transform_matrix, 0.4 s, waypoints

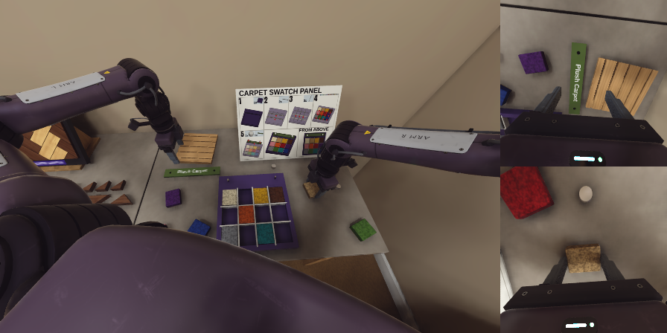R 508 -89 847, 0 0 -100, -81 -59 0, 64. L 411 445 941, 0 0 -100, 90 44 0, 85. Base. Head 22 55. Camera 123 29 1436, 54 21 -82, 37 -93 0
right matrix: 0.592 -0.806 -0.003 0.508 -0.806 -0.592 -0.002 -0.089 0.000 0.003 -1.000 0.847; gripper: 0.064
left matrix: -0.437 0.899 0.004 0.411 0.899 0.437 0.000 0.445 -0.002 0.003 -1.000 0.941; gripper: 0.085
base: 0.000 0.000 0.000
head: 0.380 0.952

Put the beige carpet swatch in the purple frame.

right matrix: 0.573 -0.820 0.003 0.495 -0.820 -0.573 0.005 -0.066 -0.002 -0.005 -1.000 0.881; gripper: 0.052
